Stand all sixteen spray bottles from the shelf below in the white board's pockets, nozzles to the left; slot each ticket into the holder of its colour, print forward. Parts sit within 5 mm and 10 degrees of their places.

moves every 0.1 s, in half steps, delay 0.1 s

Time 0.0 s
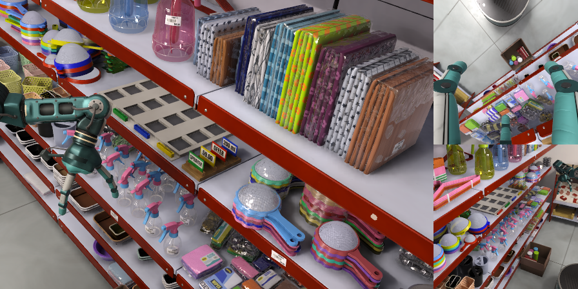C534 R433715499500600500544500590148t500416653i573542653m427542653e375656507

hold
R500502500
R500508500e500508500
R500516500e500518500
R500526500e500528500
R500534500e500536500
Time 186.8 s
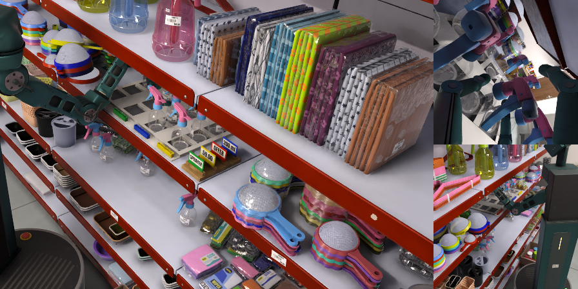C534 R487707632566524429444452432084t500460652i563537652m467519652e405726622

hold
hold
R481498515502496501500
R460496532502492501500
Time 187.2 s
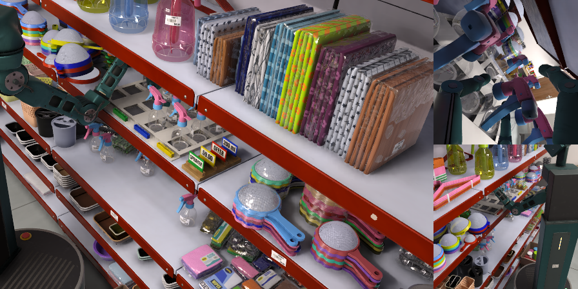C534 R486707633566525429445453431086t500460652i563537652m465520652e404726623

R436500549500490500500
R423506554499490497500
R418512536497492496500
R418514505496494494500
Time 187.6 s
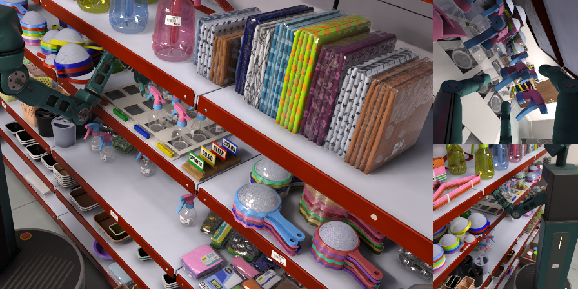C534 R471708643572523434449453428086t500460652i563537652m464521652e395730626

R418512467495498493500
R419512439493500492500
R428512419493504492500
R440516407495504493500
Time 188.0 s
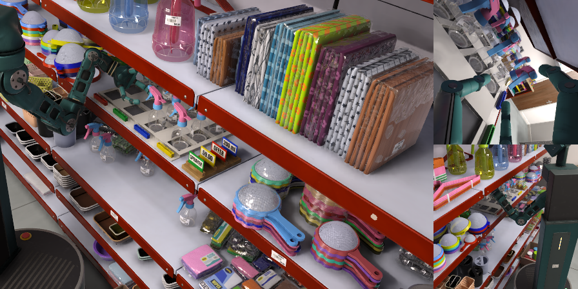C534 R455710632574517435448453429086t500460652i563537652m464521652e383741617

R450518401495506493500
R457520395495506493500
R463520393493506492500
R467524393493504492500
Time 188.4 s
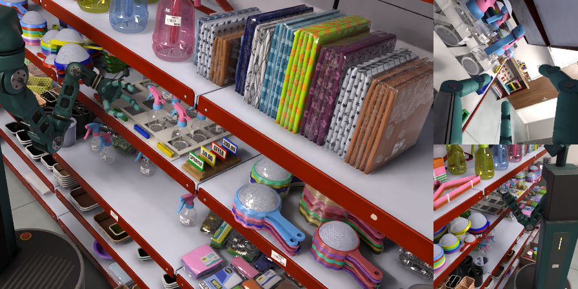C534 R446714611573511432444453432086t500460652i563537652m464521652e375751601

R473530394492504494500
R481540397494504495500
R496556407495500497500
R512572419496494500500
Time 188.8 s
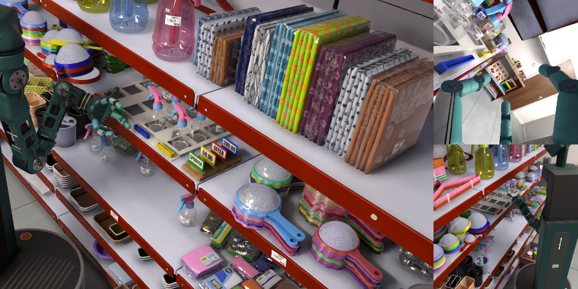C534 R442722590572505431441452435086t500460652i563537652m464521652e364757578

R527582431498486504500
R538584440502478510500
R542578454506472516500
R543568465509468518500
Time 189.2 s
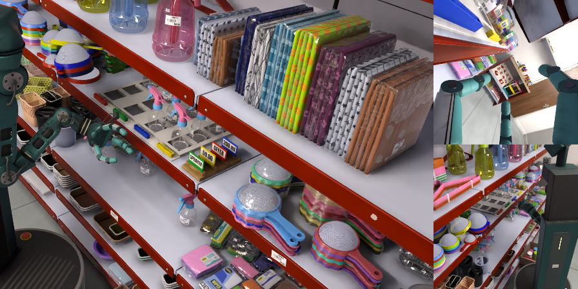C534 R449739577581510442454449427086t500460652i563537652m464521652e347755564

R543566476509468518500
R544568481507468517500
R546580487506466514500
R551590491506462512500
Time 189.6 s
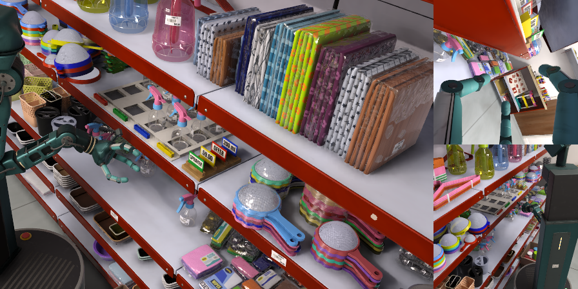C534 R458754574590523462477449417086t500460652i563537652m464521652e341755570

R552594498504460506500
R554590504503460504500
R556582509501460503500
R557574512502460501500
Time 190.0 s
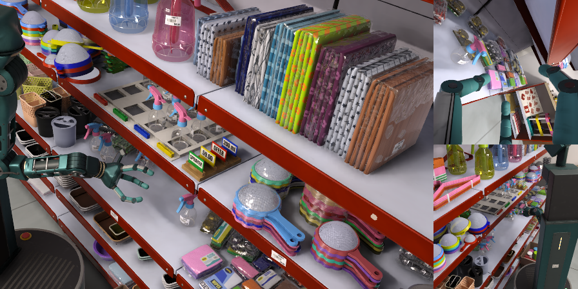C534 R470773574596526488503450413086t500460652i563537652m464521652e350756575

R558568513500460500500
R558564513501460498500
R558562513501460498500
R557560512502460501500
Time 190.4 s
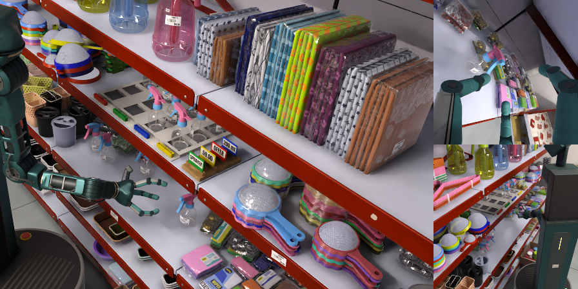C534 R482787578596525515526451417086t500460652i563537652m464521652e368757571

R551554509502464501500
R543548507500468500500
R530538506500476500500
R521526503502484501500
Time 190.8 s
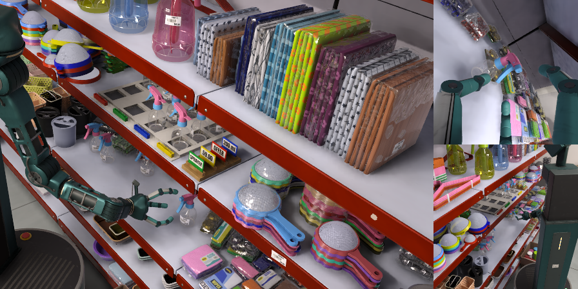C534 R491796580590524537544451425086t500460652i563537652m464521652e388752565

R510514503501490503500
R504504502499496502500
hold
hold
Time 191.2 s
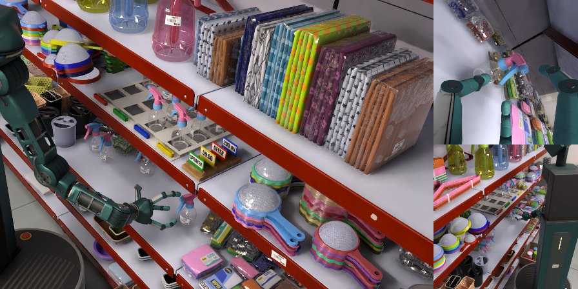C534 R492798580588524541547452426086t500460652i563537652m464521652e392750563

hold
R515502516
R534500532
R549500541
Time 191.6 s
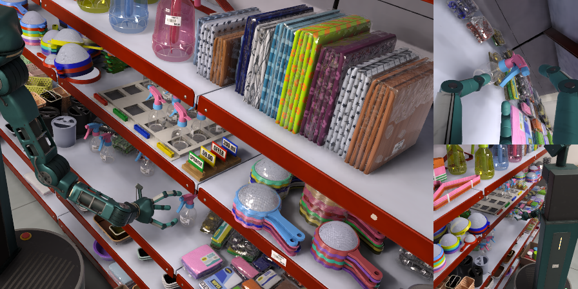C534 R495798583588524541547452426086t500460652i563537652m464521652e395749564

R551500542
R547500540
R541500535
R532500526
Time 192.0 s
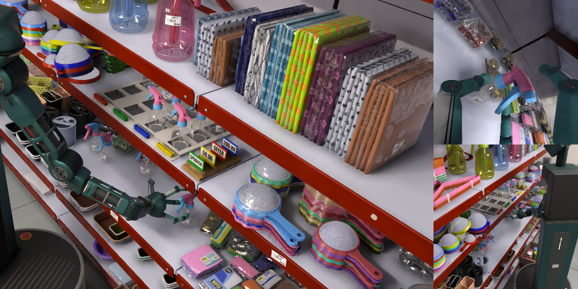C534 R505798592588524540547452426086t500460652i563537652m464521652e406744565

R523500518
R511500510
hold
hold
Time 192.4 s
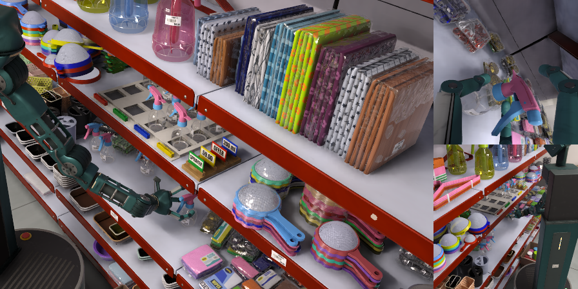C534 R508798594588524540547452426086t500460652i563537652m464521652e410741566

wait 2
Rt500506501m503498501
hold
Rt500506501m503498501
Rt500508500m503498501
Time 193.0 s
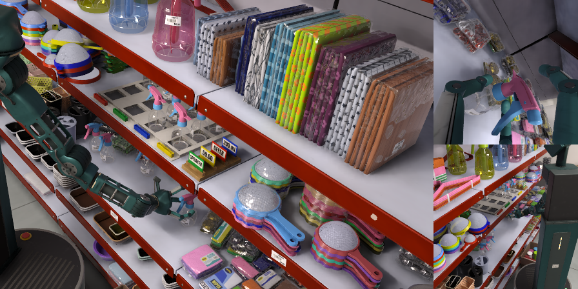C534 R508798594588524540547452426081t500466653i563537652m467519653e410741566

Rt500508499m504498501
Rt500507499m504498501
Rm505497500
Rm505497500
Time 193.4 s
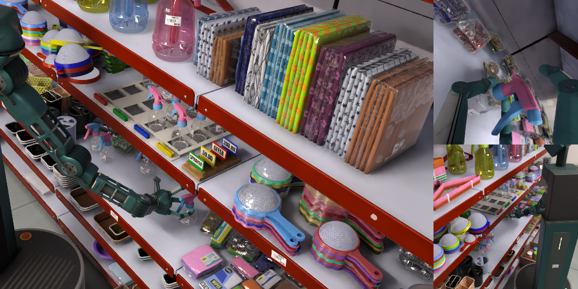C534 R508798594588524540547452426072t500474652i563537652m471517654e410741566

Rm506497499
Rm506497499
Rm506497499
Rt500501500m506497499
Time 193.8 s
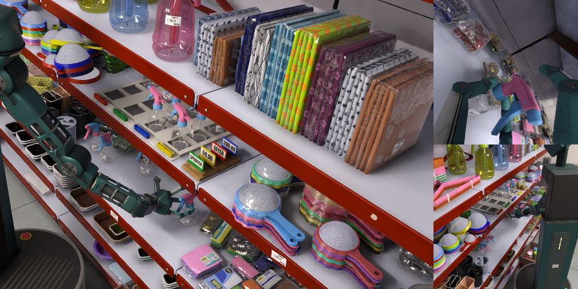C534 R508798594588524540547452426069t500474652i563537652m476514654e410741566

Rt500502500
R497496496500502500500t500503500
R490492489500506500500t500505500
R479482479501512498500t500506499
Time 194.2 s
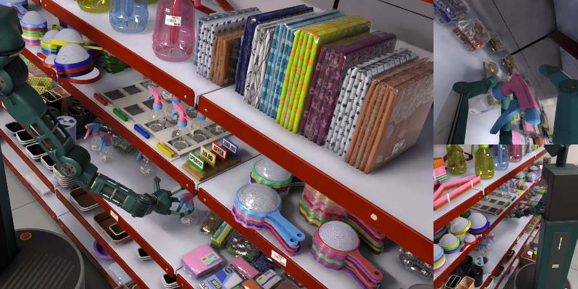C534 R508798593589524539546452425068t500474653i563537652m477513654e407743566

R464472469501520498500t500507498
R454462462500528500500
R443452457498534499500
R437440452499536497500
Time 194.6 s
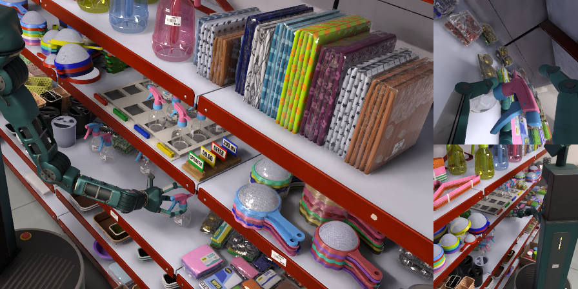C534 R499791585594525522532451419067t500476653i563537652m475514654e386753569

R430436451501538498500
R431436449501538498500
R429436448499538497500
R429436448499538497500
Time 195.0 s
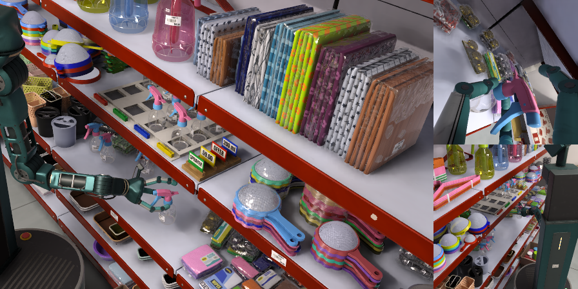C534 R484778574597525496509451413067t500476653i563537652m475514655e365757573

R433436450499540497500
R438436453501540498500
R447436459500538500500
R454436462500536500500
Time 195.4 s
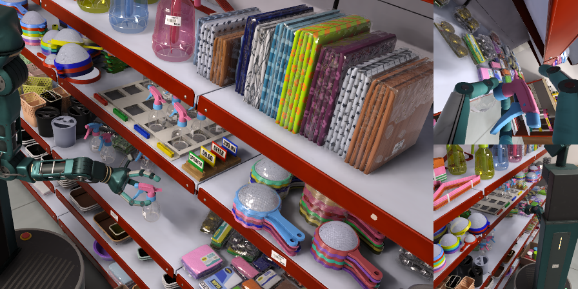C534 R471765563592525470485451414067t500476653i563537652m475514655e351756575

R461442466501534498500
R466450470501530498500
R474462476500524500500
R482474482500516500500
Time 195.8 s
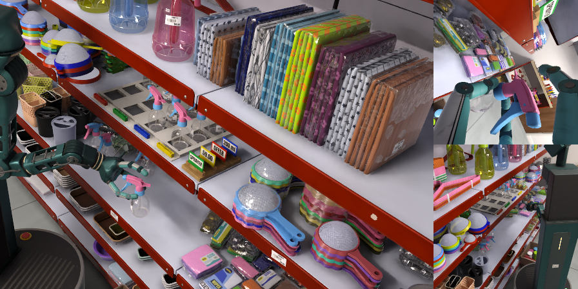C534 R463754556584524451467451419067t500476653i563537652m475514655e347756574

R491486491500508500500
hold
R500500500
hold
R500498500
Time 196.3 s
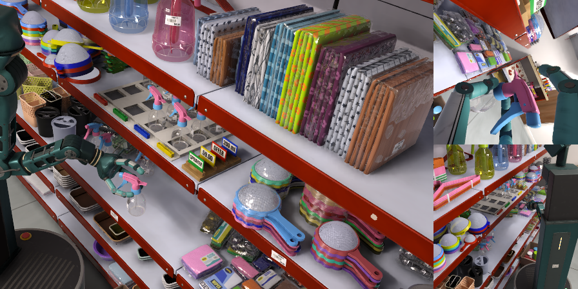C534 R462753555582524448464451420067t500476653i563537652m475514655e347756574

R500488500e500490500
R500472500e500472500
R500456500e500458500
R500448500e503454499
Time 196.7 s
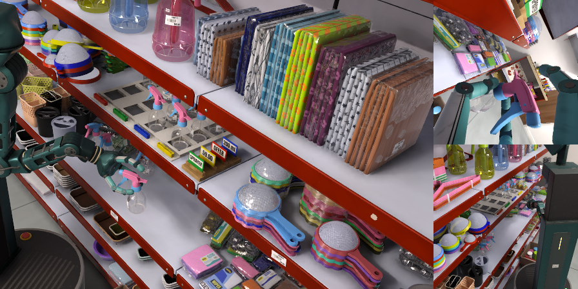C534 R462747555582524448464451420067t500476653i563537652m475514655e348751574

R500448500e504456500
R500456500e500458500
R500470500e494458499
hold
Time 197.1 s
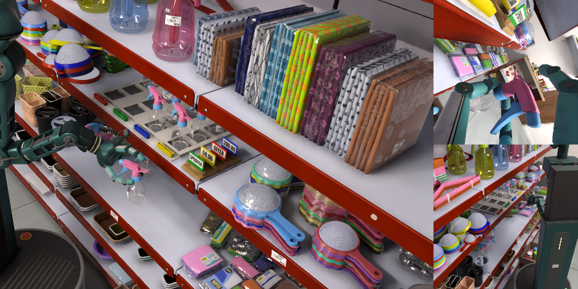C534 R462738555582524448464451420067t500476653i563537652m475514655e348742574

hold
hold
hold
hold
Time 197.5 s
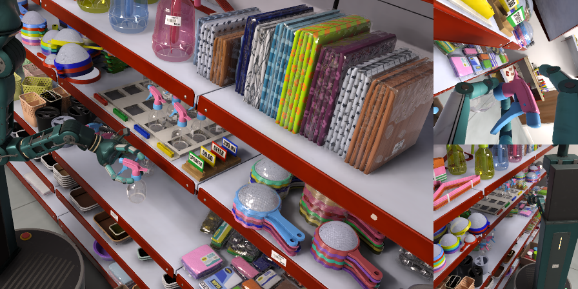C534 R462738555582524448464451420067t500476653i563537652m475514655e347741574

hold
R496480518500506500500
R494460539500510500500
R492440563500516500500
R488430576500520500500
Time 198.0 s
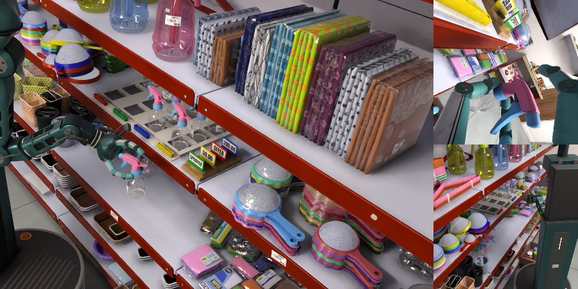C534 R461733560580524445461451422067t500476653i563537652m475514655e352742572

R482424584500524500500
R479424585500524500500
R474424585498524499500
R472426586498524499500
